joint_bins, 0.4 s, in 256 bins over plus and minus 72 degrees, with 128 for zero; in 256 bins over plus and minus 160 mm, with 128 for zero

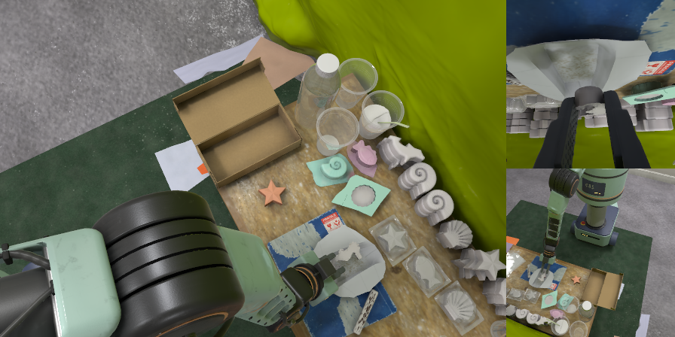R joints 8 103 -12 70 -16 -41 10, 646 -146 49, 71 -2 -70, -7 99 -10, 23. Torso joints 28. Camera 463 -104 903, 14 25 -96, 88 -48 0

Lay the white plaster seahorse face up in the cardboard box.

94 130 106 138 149 120 86 64 129
